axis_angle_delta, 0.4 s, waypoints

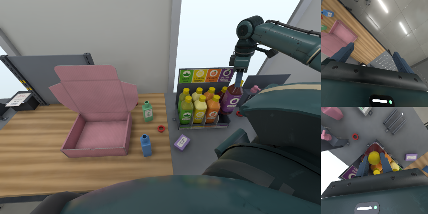R 283 -606 286, -20 -8 -98, -40 92 0, 32. L 382 337 664, 0 0 -100, 0 100 0, 110. Base. Head -36 46. Camera 95 -48 626, 56 -41 -72, -59 -81 0

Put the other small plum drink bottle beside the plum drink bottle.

right position: 0.8 -0.6 -4.0; rotation: 0.66 0.39 0.64 0.2; gripper: 0.0
left position: 0.0 0.1 0.0
base: 0.0 0.0 0.0
head: 0.2 0.0
